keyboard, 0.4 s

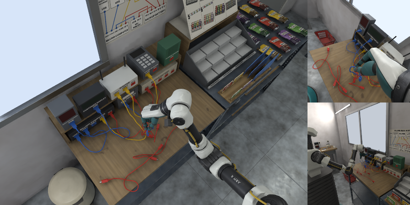R 16 906 405, -8 97 -25, -95 0 32, 0, tips 15 39 126, 17 53 126, 6 45 63, -10 43 56, -22 42 50. Base. Camera 1967, 4 86 51, 100 -5 0

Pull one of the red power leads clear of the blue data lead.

> a5 f2 s10 e1
